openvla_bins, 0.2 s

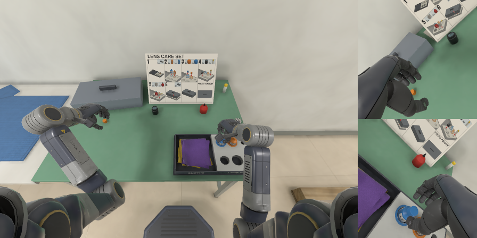R 207 80 656, 0 58 82, -15 -81 57, 38, tips 15 20 124, 21 73 125, 4 73 125, -13 74 121, -27 75 109. L -339 12 622, 2 51 86, -17 85 -50, 40, tips 15 -19 124, 21 -74 125, 4 -74 125, -12 -75 122, -28 -77 109. Base. Head 0 52. Camera 1498, 0 -62 -78

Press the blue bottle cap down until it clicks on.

129 126 125 141 120 131 100 128 128 128 128 128 128 128 128 128 128 128 128 128 128 128 128 128 128 128 128 128 105 128 128 128 128 128 128 128 128 128 128 128 128 128 128 128 128 128 128 128 128
